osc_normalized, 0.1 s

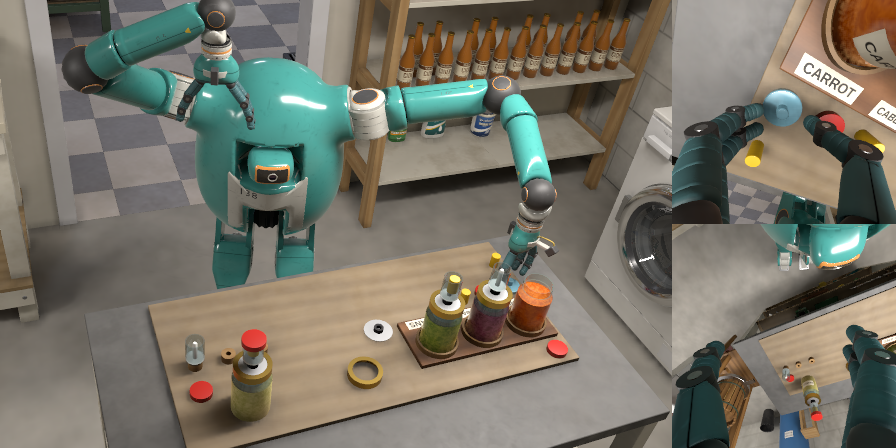R 282 -114 397, 0 0 -100, 0 100 0, 126, tips 0 -75 146, 12 74 147, -12 74 147. L 339 598 61, 1 0 -100, 70 -71 1, 42, tips 0 30 145, 12 -29 147, -12 -30 146. Base. Camera 1677 14 1259, -77 8 -63, 3 99 10

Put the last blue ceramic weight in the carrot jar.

[0.000, 0.000, 0.000, 0.000, 0.000, 0.000, -1.00, 0.000, 0.000, 0.000, 0.000, 0.000, 0.000, 0.000, 0.000, 0.000, -0.001, 0.000, -0.003, 0.000, 0.000, 0.000, 0.46, 0.000, -0.008, 0.000, 0.000, 0.008, 0.000, 0.000, 0.006, 0.000, 0.000, 0.000, 0.000]
